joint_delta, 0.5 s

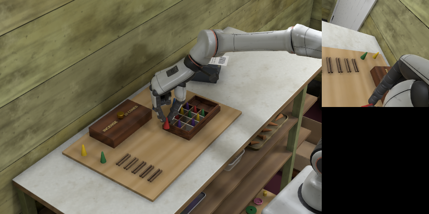R joints -10 -2 110 24 53 -77, 561 205 109, 4 5 -100, 61 79 6, 0, tips 22 54 176, 24 77 178, 9 64 89, -14 61 80, -31 60 72. Torso joints 304. Camera -393 1241 1182, 55 -59 -59, -74 -68 -2

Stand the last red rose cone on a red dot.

R582439577513546402500t502515495i502485494m500500500r500500500l501500500
